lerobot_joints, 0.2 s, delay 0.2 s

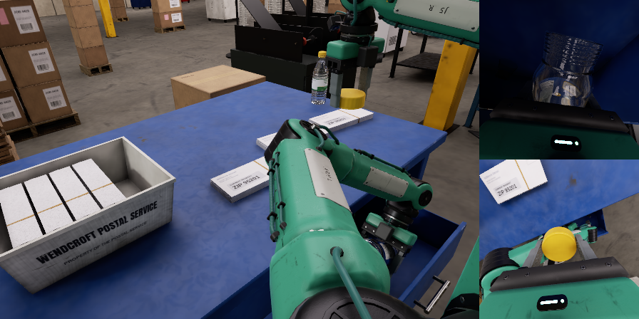R joints 111 -10 -89 47 -72 101 -151, 638 146 1144, -1 1 -100, 51 -86 -1, 65. L joints 88 4 -121 74 110 -94 -160, 522 67 748, -42 43 -79, -71 -70 0, 77. Torso joints 573. Camera -37 312 1392, 85 10 -51, 9 -99 -5
{"right_j1.pos": 111.3, "right_j2.pos": -10.4, "right_j3.pos": -89.3, "right_j4.pos": 47.3, "right_j5.pos": -72.0, "right_j6.pos": 101.4, "right_j7.pos": -151.1, "right_grip.pos": 59, "left_j1.pos": 87.5, "left_j2.pos": 4.4, "left_j3.pos": -121.5, "left_j4.pos": 73.8, "left_j5.pos": 110.3, "left_j6.pos": -94.0, "left_j7.pos": -160.2, "left_grip.pos": 70, "t1.pos": 572.7}

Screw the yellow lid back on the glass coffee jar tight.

{"right_j1.pos": 111.3, "right_j2.pos": -10.4, "right_j3.pos": -89.3, "right_j4.pos": 47.3, "right_j5.pos": -72.0, "right_j6.pos": 101.4, "right_j7.pos": -151.1, "right_grip.pos": 50, "left_j1.pos": 87.9, "left_j2.pos": 5.1, "left_j3.pos": -121.2, "left_j4.pos": 75.0, "left_j5.pos": 109.9, "left_j6.pos": -93.1, "left_j7.pos": -159.9, "left_grip.pos": 61, "t1.pos": 572.9}
